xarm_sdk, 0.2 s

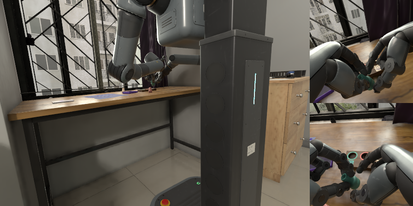R 592 -140 831, -11 65 -75, 98 -3 -17, 22, tips 17 20 124, 26 73 125, 6 44 75, -13 40 66. L 586 -111 844, 27 -43 -86, -96 -9 -25, 8, tips 17 -35 123, 25 -58 124, 6 -60 125, -13 -42 57. Base. Camera -379 471 854, 84 -52 -16, -53 -84 -5
right.set_servo_cartesian([592.4, -140.3, 830.7, -167.2, -39.4, 79.9])
right.set_gripper_position(192)
right.move_thumb(16.6, 20.1, 123.6)
right.move_index(25.9, 73.0, 124.7)
right.move_middle(5.6, 43.6, 74.8)
right.move_ring(-13.1, 40.2, 66.4)
left.set_servo_cartesian([585.8, -111.1, 844.4, -163.6, -25.7, -92.1])
left.set_gripper_position(69)
left.move_thumb(17.0, -34.6, 123.1)
left.move_index(24.5, -58.1, 124.0)
left.move_middle(5.6, -59.6, 124.7)
left.move_ring(-13.5, -42.2, 57.0)
base.move(0.0, 0.0, 0.0)

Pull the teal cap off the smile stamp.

right.set_servo_cartesian([590.5, -131.4, 820.5, -167.2, -39.5, 79.8])
right.set_gripper_position(146)
right.move_thumb(16.5, 23.2, 123.6)
right.move_index(25.0, 69.8, 124.7)
right.move_middle(5.6, 43.4, 74.7)
right.move_ring(-13.3, 40.0, 66.2)
left.set_servo_cartesian([585.7, -111.3, 844.5, -163.6, -25.7, -92.1])
left.set_gripper_position(0)
left.move_thumb(18.0, -54.6, 115.1)
left.move_index(23.6, -48.5, 120.5)
left.move_middle(5.6, -48.4, 119.8)
left.move_ring(-13.5, -43.2, 56.0)
base.move(0.1, 0.0, 0.0)
